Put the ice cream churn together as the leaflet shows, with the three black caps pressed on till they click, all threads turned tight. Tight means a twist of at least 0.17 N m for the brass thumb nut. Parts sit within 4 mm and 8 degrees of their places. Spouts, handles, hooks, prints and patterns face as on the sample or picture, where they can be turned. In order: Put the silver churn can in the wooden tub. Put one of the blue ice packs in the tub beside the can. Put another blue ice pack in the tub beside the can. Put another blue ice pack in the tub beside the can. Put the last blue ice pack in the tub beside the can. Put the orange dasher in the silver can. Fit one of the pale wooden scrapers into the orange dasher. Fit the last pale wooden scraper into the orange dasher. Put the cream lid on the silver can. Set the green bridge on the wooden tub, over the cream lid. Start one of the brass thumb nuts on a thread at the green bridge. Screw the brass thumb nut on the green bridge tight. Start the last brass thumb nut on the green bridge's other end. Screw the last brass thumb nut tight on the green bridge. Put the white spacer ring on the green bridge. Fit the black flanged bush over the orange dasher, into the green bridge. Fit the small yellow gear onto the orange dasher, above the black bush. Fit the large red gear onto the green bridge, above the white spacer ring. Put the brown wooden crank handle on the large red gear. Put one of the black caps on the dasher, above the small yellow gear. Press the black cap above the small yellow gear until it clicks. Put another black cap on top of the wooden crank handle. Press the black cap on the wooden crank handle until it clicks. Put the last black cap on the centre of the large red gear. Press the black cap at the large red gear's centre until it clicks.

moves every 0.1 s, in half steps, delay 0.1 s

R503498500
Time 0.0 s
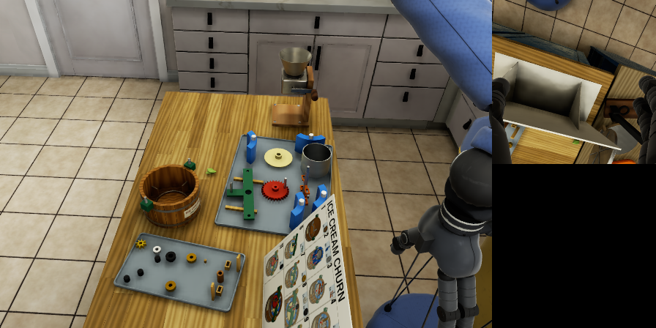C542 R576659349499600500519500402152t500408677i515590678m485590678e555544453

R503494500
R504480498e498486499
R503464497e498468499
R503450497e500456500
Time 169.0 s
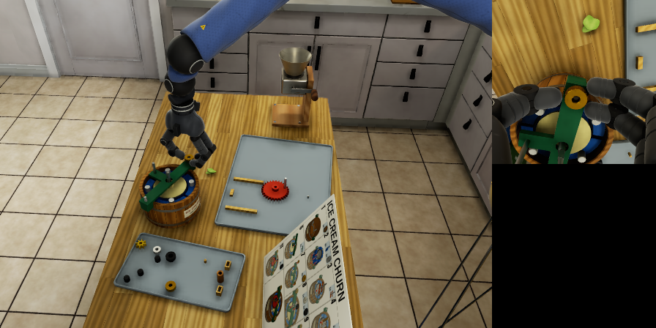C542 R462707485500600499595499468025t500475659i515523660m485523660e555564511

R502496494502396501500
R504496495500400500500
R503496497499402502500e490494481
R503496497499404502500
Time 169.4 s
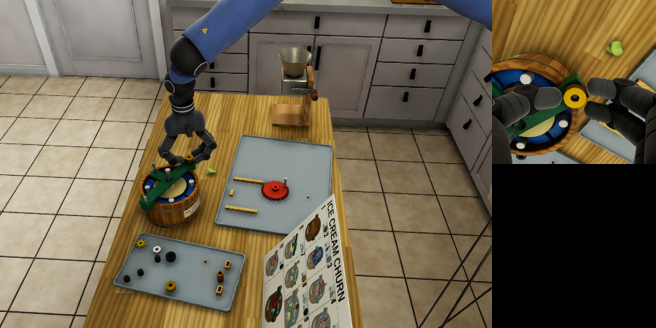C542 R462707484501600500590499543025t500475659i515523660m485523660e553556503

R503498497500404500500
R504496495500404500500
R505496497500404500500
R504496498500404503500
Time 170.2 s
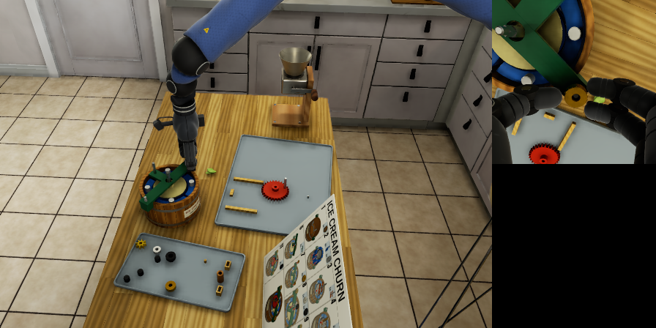C542 R463707484500600500475500597025t500475659i515523660m485523660e553555504

R503498497500460500500e500530516
R503498497500480500500
hold
hold
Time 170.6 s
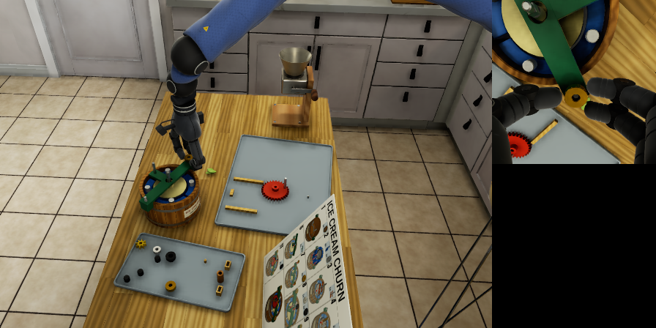C542 R463708484500600500451500587025t500475659i515523660m485523660e554559507

R503496497500500500500
R503496497t500504500i500496500m500496500
R503496497500502500500t500506500i500495500m500495500e496518502
R501496496500506500500i500495500m500495500e498528509
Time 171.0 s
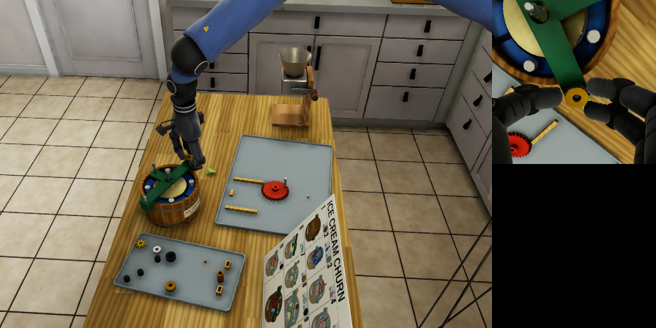C542 R463707484500600500451500587022t500477659i515522660m485522660e554559507

R500498497500516500500t500504500i500498500m500495500e500536516
R501498498500530500500t500503500i500500499m500499500
R503498497500552500500t500500499i500498499m500498499
R501498496501572498500t500502497i500496498m500497498e496528505
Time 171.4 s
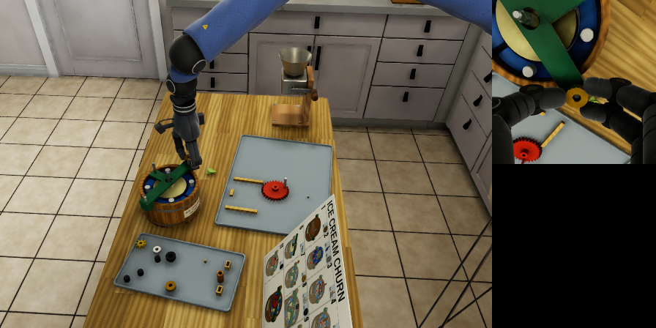C542 R463707484500600500466500594016t500481659i515520660m485518661e555563511

R500498497501588498500t500504496i500493497m500495497
R500498497501600498500i500494498
R500496497500608500500t500505498i500494498m500495498
R500496497500610500500
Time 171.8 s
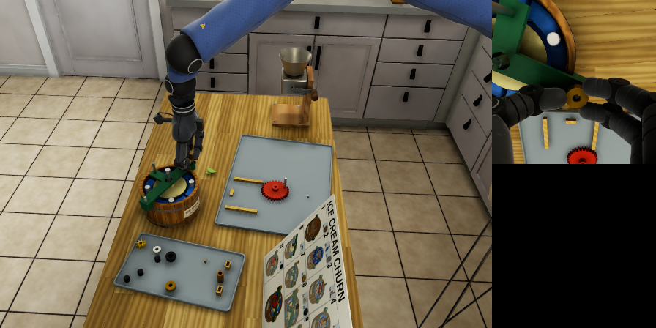C542 R462707484500600500532500595014t500481657i515518660m485517659e556569514

R501496498500608500500
R501498498501606498500t500506497e499540507
R501498498501604498500
R501498498500604500500
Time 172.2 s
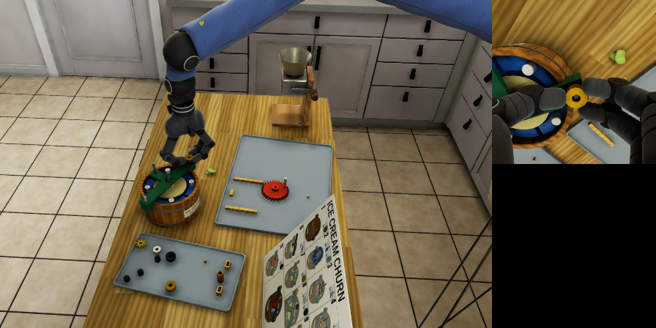C542 R462707484500600500590500544013t500481658i515518660m485516659e557578518

R503498500500604500500
R503498500501604498500
R504498498501604498500e497532500
R504498498500604500500
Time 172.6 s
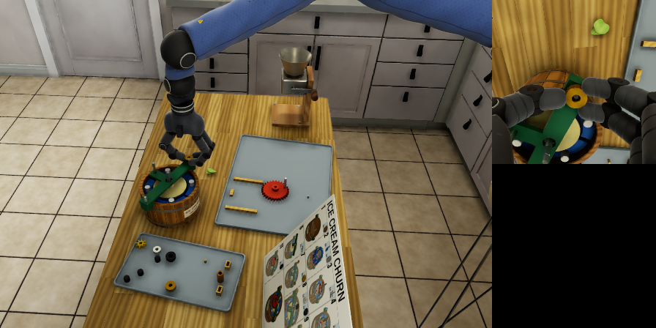C542 R462707485500600500595499470013t500481658i515517660m485516659e558585521

R504498498500604500500
R507498498500604500500
R505498497500602500500
R505498497501600498500
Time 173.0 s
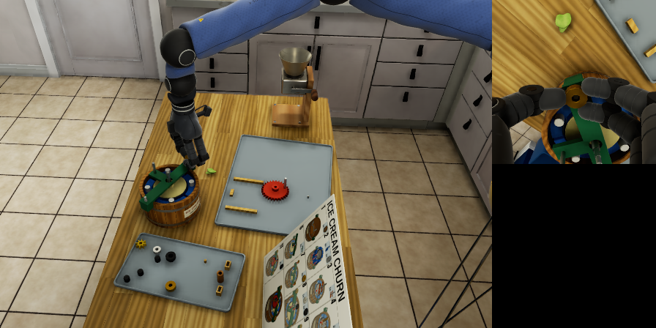C542 R462707485500600500548500413013t500481658i515517660m485516659e560591523

R507498495501598498500e495526496
R507498495500598500500e497520500
R505498494500600500500
R508498494500600500500
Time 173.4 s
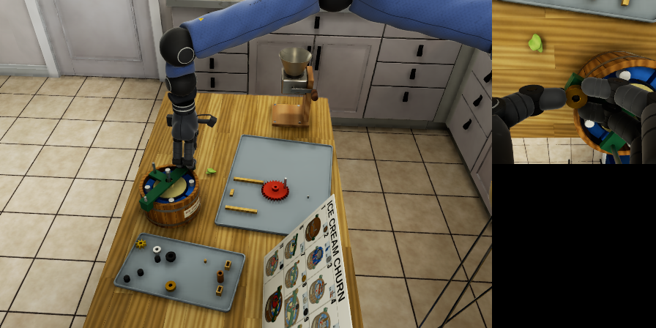C542 R462707486500600500478500402013t500481658i515517660m485516659e561596524

R506498492500600500500
R506498492500598500500
R505498491500598500500e494524495
R505498491501598498500e498520493
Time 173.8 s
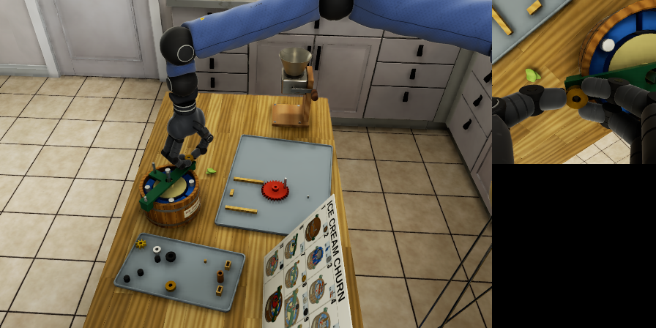C542 R463707486500600499419500442013t500481658i515517660m485516660e562602525

R505498491501598498500e498522493
R502498491500594500500e495512493
R502498491500588500500e491478492
R502498491500578500500e488448490
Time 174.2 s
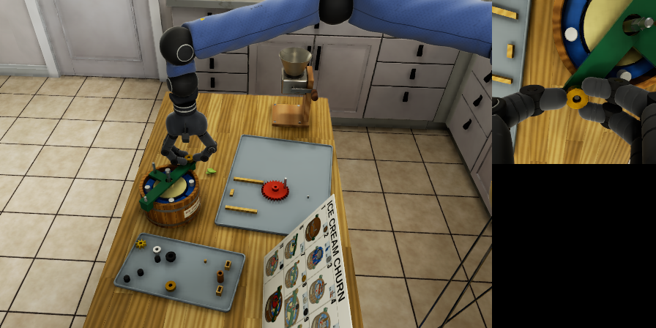C542 R463707485500600500400500508013t500481657i515518660m485516659e562605525

R502498491500558500500e488454490
R501498493500536500500e491472489
R502498494500516500500
hold
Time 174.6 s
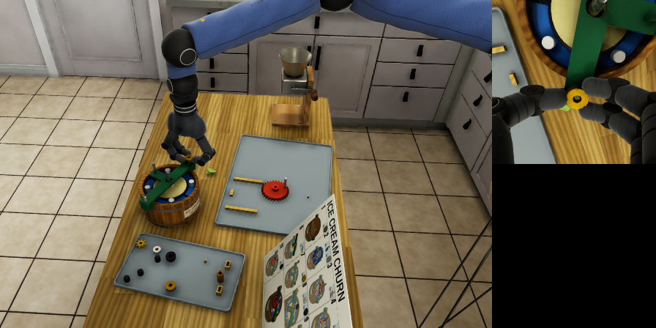C542 R463708485500600500411500545013t500481657i515518660m485517659e561596525

hold
R503496497500500500500
hold
Rt500505498i500493497m500495498
hold
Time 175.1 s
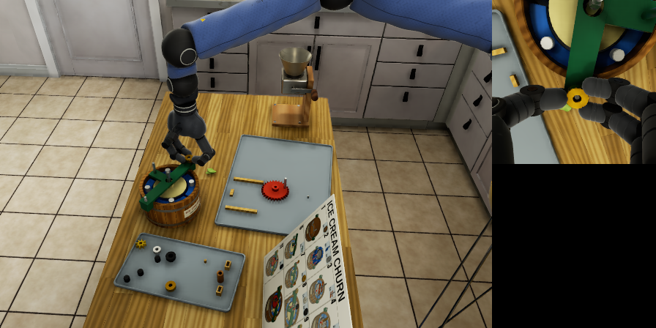C542 R463708485500600500411500546013t500481657i515518660m485517659e561595525

hold
R503496497500500500500
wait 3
R501498496502498501500t500503499i500496498m500497499
R502498494502494501500t500501500i500499500m500499500
R502498494500484500500t500499500i500501500m500501500
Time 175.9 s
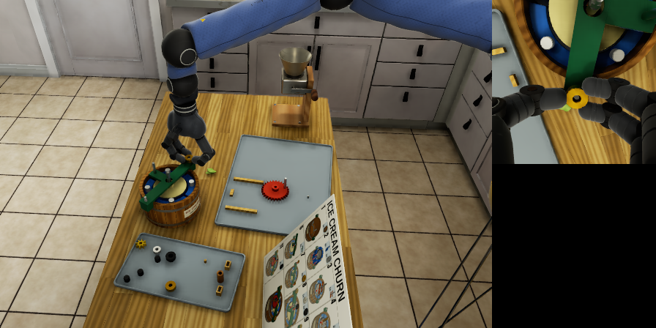C542 R463708485500600500411500545013t500481658i515518660m485516659e561595525

R501498496500472500500t500497500i500502500m500503500
R503498497500452500500t500496500i500503500m500504500e490478487
R503498497500432500500t500496500i500504500m500504500
R501496496502414501500i500504500m500504500
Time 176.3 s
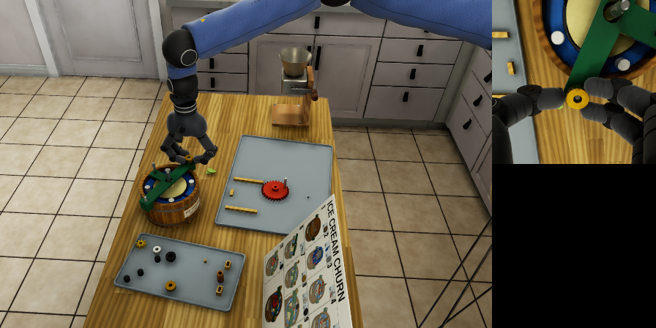C542 R463707485500600500402500520020t500478658i515521660m485519660e560593524

R504500498502404501500e493480489
R502494501502400501500i500501500
R502494501500398500500m500501500
R500492500500398500500e490472484
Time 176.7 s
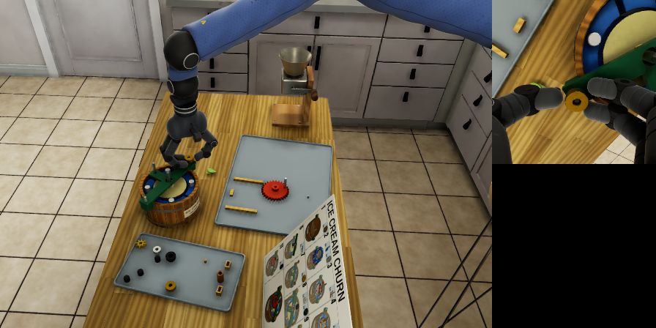C542 R463708485500600500412500452024t500476658i515524660m485522659e560587523

R500496500500398500500e490474484
R500498500500398500500t500499501
R498496499500396500500e490474481
R500498497500394500500
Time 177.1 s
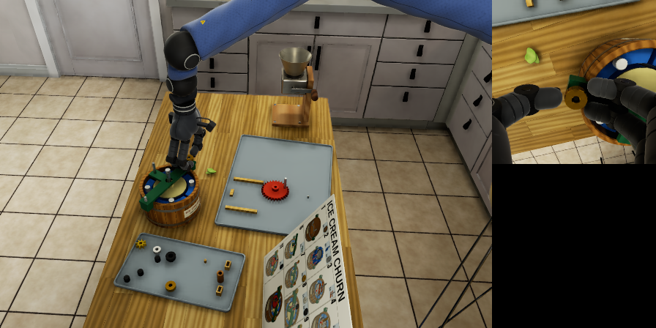C542 R463708485500600500469500405025t500475658i515524660m485523660e558580520

R500496497502394501500e488466474
R500496497500394503500
R501494496499394502500
R501496498500394500500e486470470
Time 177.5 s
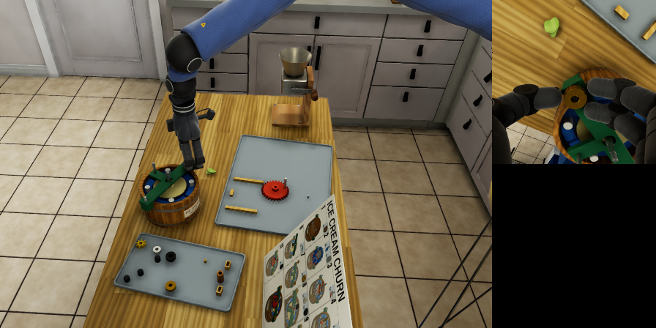C542 R462708485500600500544500410026t500475659i515524660m485523660e557572516

R500496497500392500500
R501496496502390501500
R501494496502388501500e486468464
R504496495500390500500
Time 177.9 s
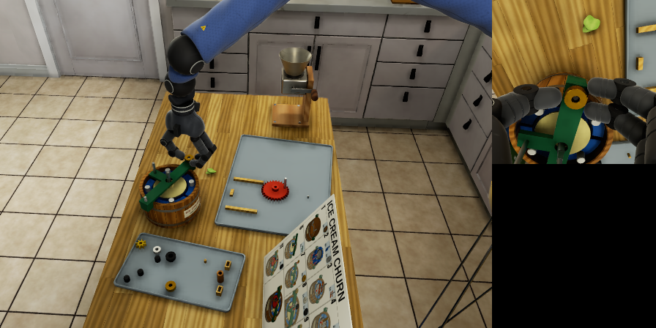C542 R462708485500600500595500469026t500475659i515524660m485523660e555564510

R504494495500396500500e485470462
R504496495499400502500
R501494496499402502500e493494484
R503498497500404500500
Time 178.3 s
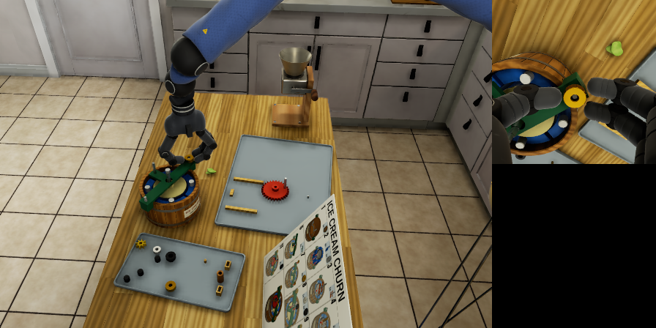C542 R462708484500600500590500544026t500475659i515524660m485523660e553556503

R503498497500404500500
R503496497499404502500
R505496497499404502500
R505496497502404501500
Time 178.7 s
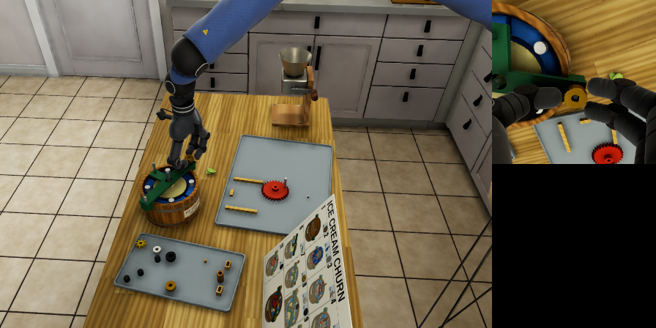C542 R462708484500600500540500592026t500475659i515524660m485523660e552555502

R505496497502404501500e496516505
R503498497500410500500e500524513
R503498497500420500500e502532520
R504498498500440500500e502532520
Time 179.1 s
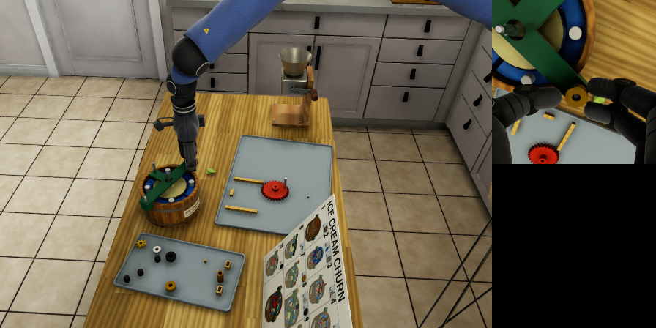C542 R463708484500600500474500597026t500475659i515524660m485523660e553556504

R504498498500460500500e500530516
R503498497500480500500
hold
hold
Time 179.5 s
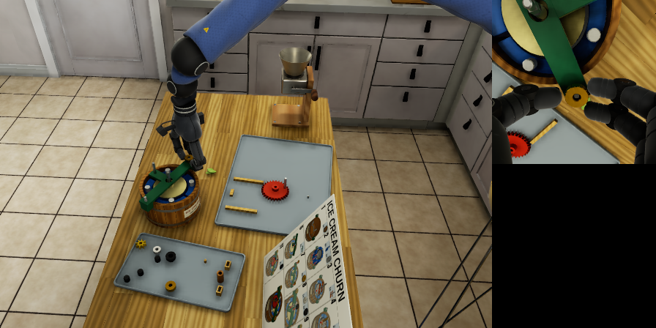C542 R463708484500600500450500587026t500475659i515524660m485523660e554560507

R501496496500500500500
Rt500504500i500497500m500497501
R500496497500502500500t500505500i500495500m500496501e497516503
R498496499500506500500t500505500i500495500m500495500e499526510
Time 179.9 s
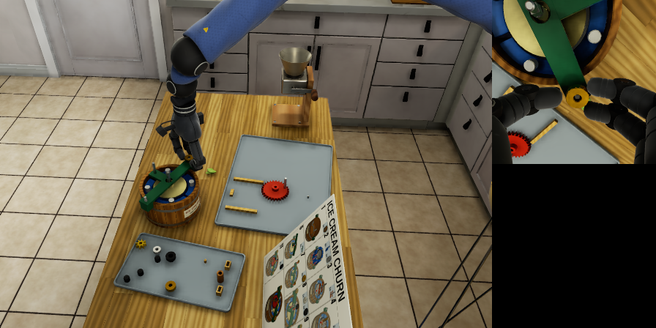C542 R463708484500600500450500587023t500476659i515523660m485522660e554560507

R498496499500516500500t500504500i500495500m500495500e501536517
R501498498500530500500t500503500i500495500m500499500
R501496498500552500500t500498500i500495500e498526509
R501496496500572500500t500500499i500499499m500498499
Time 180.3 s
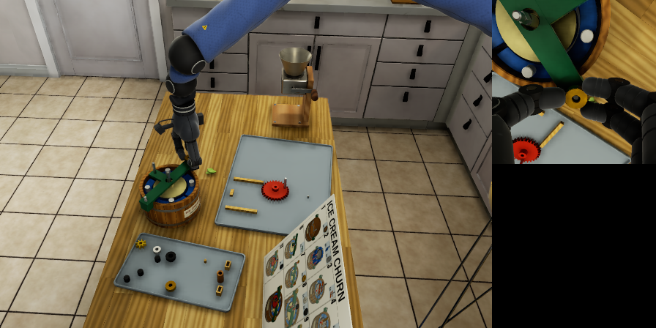C542 R463707484500600500465500594016t500480659i515518661m485519661e555564511

R501498496500590500500t500503497i500498498m500496498
R503500497501602498500t500506497i500496497m500494497
R500498497501608498500m500494497e498546512
R500498497500608500500t500506498i500495498m500494498
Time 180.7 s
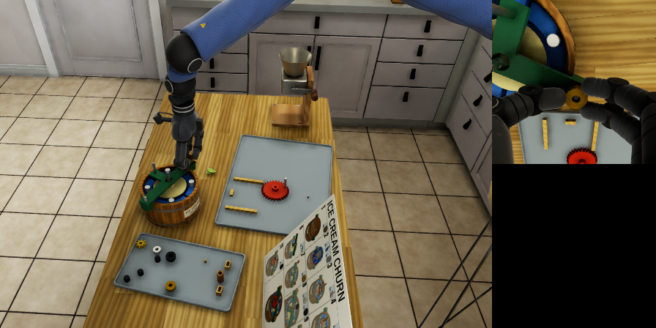C542 R462708484500600500531500595015t500480658i515517660m485518660e556570515

R500496497500608500500i500495498m500494498
R501498498500606500500e498544509
R500498497501604498500
R501498496501604498500
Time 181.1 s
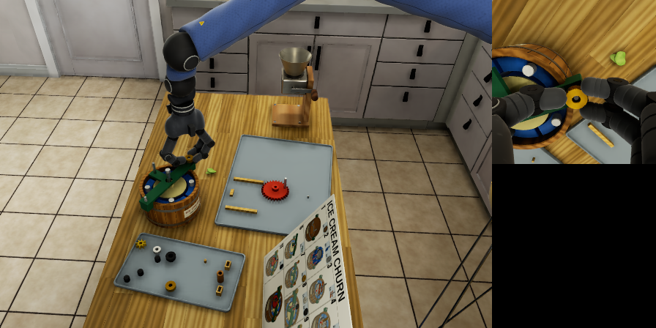C542 R462707485500600500589500545014t500481658i515517660m485518660e557578518

R503498497500604500500
R503498497500604500500e502536507
R503498497501604498500
R503498497501604498500
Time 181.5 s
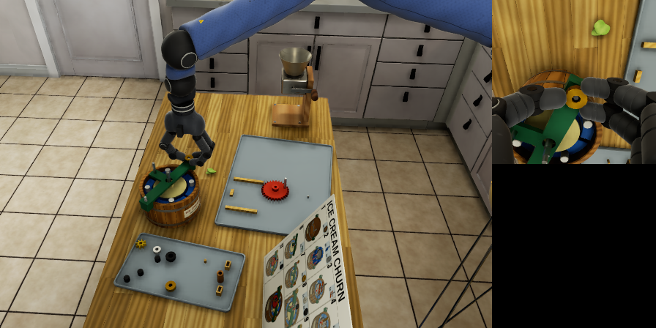C542 R462707485500600500596500471013t500481658i515516660m485517660e559585521

R503498497500604500500
R503498497500604500500e500532503
R503498497501602498500
R502498494501600498500
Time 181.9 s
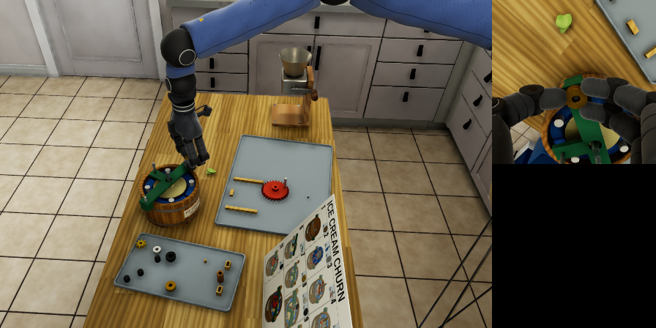C542 R462707486500600500549500413014t500481658i515517660m485517660e560592523

R502500494500600500500
R502498494500600500500
R504500495500600500500e496524499
R502498494501600498500
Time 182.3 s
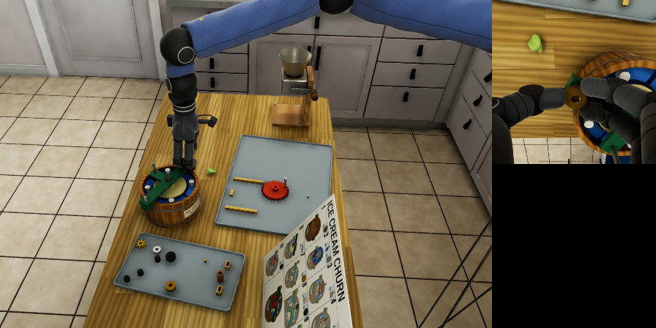C542 R463707485500600500478500402014t500480658i515516660m485517660e561598524

R502498494501600498500
R502498494500600500500
R502498494500600500500
R502498494500598500500e497524495
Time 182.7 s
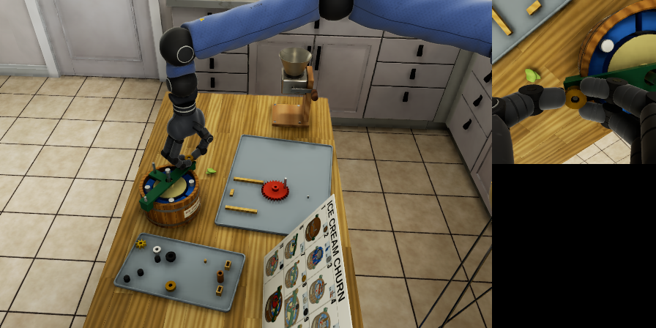C542 R463708485500600500418500442014t500480658i515516659m485517660e561602525

R502500494500596500500
R502498494500594500500e492504494
R502498494500590500500e492474494
R502498494500578500500e491452492
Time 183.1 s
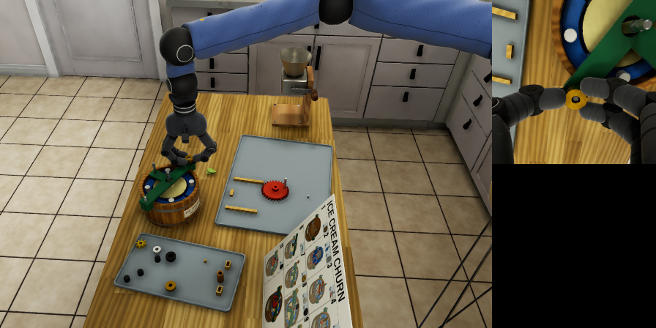C542 R463708485500600500400500508013t500480658i515516659m485517660e562605525

R502498494500558500500
R501498496500536500500
R501498496500516500500
R503498497500504500500e492472491
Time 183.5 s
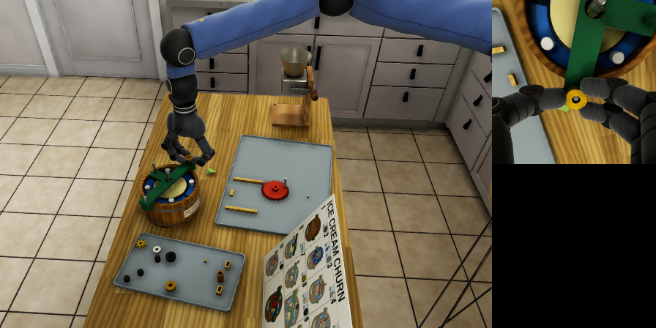C542 R463708485500600500410500545013t500481658i515516660m485517660e561599525

hold
hold
hold
hold
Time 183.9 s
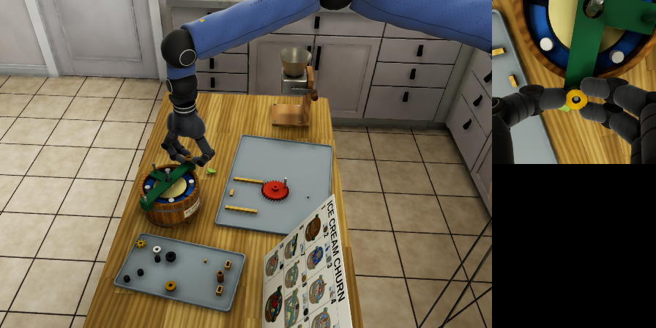C542 R463708485500600500411500545013t500481658i515516660m485517660e560595524

hold
hold
hold
R503496497
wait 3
R501498496i500497499m500495498
R501498496500496500500t500502499i500499500m500498499e492492491
R501498496500486500500t500499500i500501500m500501500e492488494
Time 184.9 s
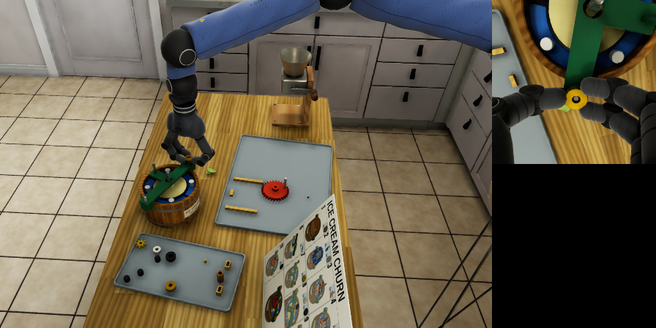C542 R463708485500600500411500545013t500481658i515516660m485517660e560595524

R503498497500472500500t500498500i500502500m500502500
R503498497500452500500t500497500i500503500m500503500
R501498498500432500500t500496500i500504500m500504500
R501496498502416501500t500496500i500506500m500505500e490480487
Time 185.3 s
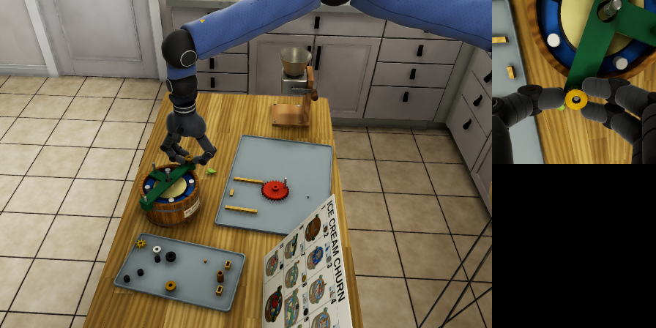C542 R463708484500600500403500526018t500479658i515518660m485519660e560592523

R503496500502406501500i500504500
R503496500499400502500t500499500m500502500e493472489
R502496501500398500500
R502494501500398500500
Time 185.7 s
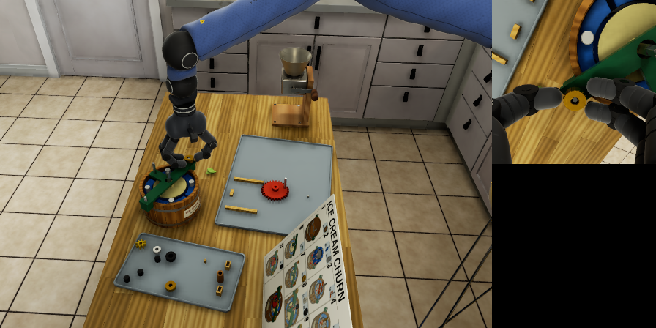C542 R463708485500600500408500461026t500475658i515523660m485524660e559586522

R498496499500400500500
R501498498500398500500e488472480
R500496497500396503500
R500494497500394503500
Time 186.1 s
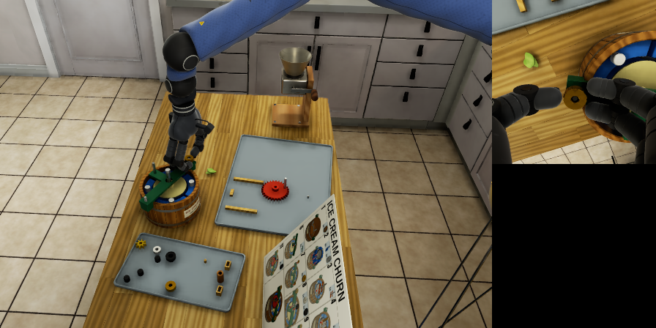C542 R463708485501600500459500409026t500475658i515523660m485524660e558580519

R501496498500394500500e488474477
R500496497500394500500
R498496496500394500500e485470469
R500496497502394501500
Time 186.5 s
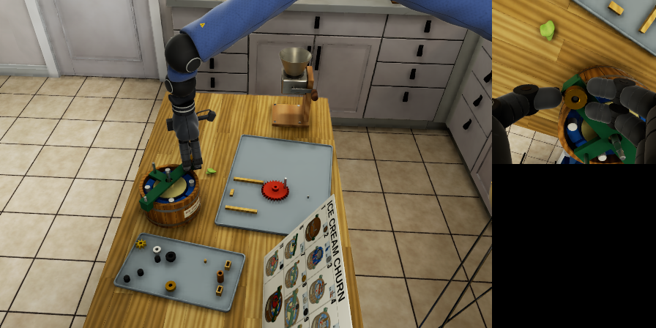C542 R462708485500600500535500406026t500475658i515523660m485524660e556572515

R500494497500392503500e486466467
R503496497500390500500
R503494497500388500500
R502496494499390502500
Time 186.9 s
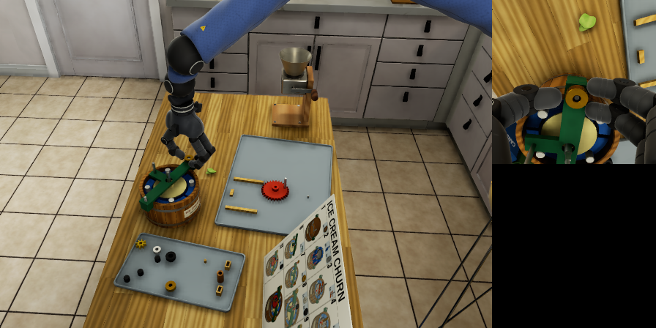C542 R462708485501600500591500460026t500475658i515523660m485524660e554563509

R502496494499394502500
R501496496502400501500
R503494497502404501500
R504496495499404502500
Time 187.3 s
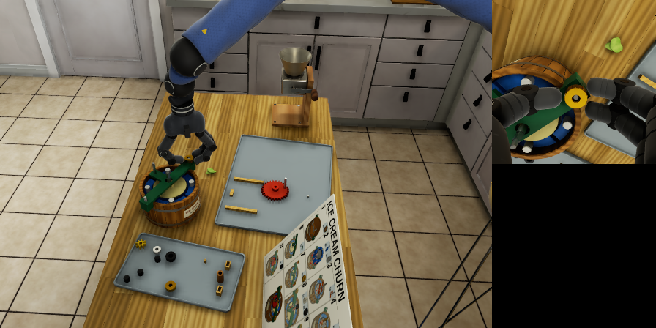C542 R462708484500600500594500535026t500475658i515523660m485524660e552556502

R504496498499404502500
R504498498500404500500
R504498495500404500500
R504498495500402500500
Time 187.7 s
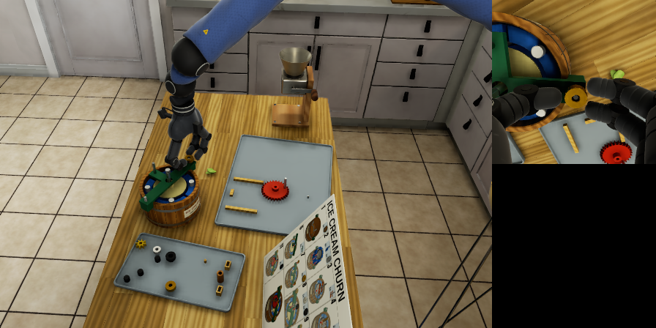C542 R462708484500600500548500588026t500475658i515523660m485524660e552555502

R504496498500404503500e499512507
R504496498500412503500e500524516
R504496498500420500500e500532518
R503498497500440500500e499534517
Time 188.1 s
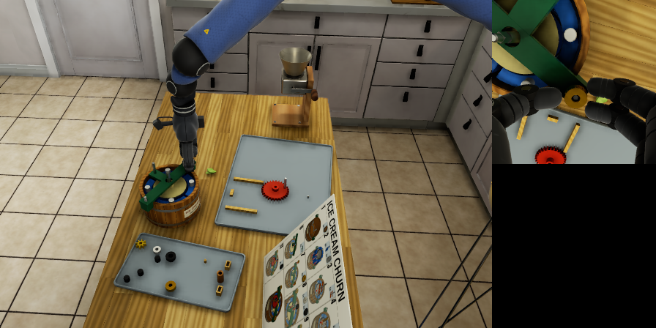C542 R462708484499600500482500598026t500475658i515523660m485524660e553556504

R503498497500460500500e500530516
R503498497500480500500
R503496497500492500500
hold
